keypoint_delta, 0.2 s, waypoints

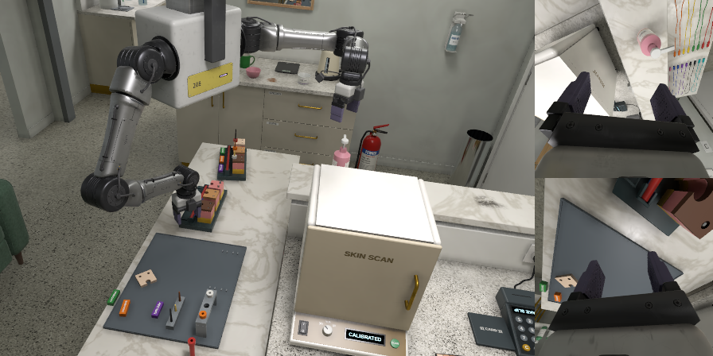R -228 1015 1224, 0 100 0, 82 0 57, 68. L 291 575 1260, 0 100 0, 62 0 79, 94. Base. Camera 1134, 4 56 83, 100 -7 0

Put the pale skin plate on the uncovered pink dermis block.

R489504476508500489490500511 L500500500 B500500500
